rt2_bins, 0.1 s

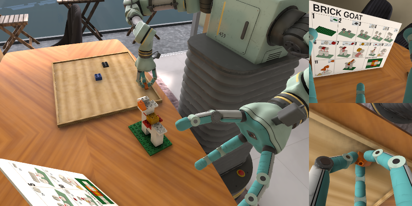R 355 -208 768, -1 0 -100, 13 99 0, 12, tips 0 -13 146, 14 7 146, -12 7 146. L 539 398 1049, 92 -2 -39, 30 -57 76, 142, tips 0 82 147, 71 -41 147, -71 -41 147. Base. Camera 718 524 1345, -38 -66 -65, -88 47 4

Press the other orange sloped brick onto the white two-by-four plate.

0 129 129 135 128 128 128 255 128 128 128 128 128 128 128 128 128 128 128 128 128 128 128 0 128 128 128 128 128 128 128 128 128 128 128 128
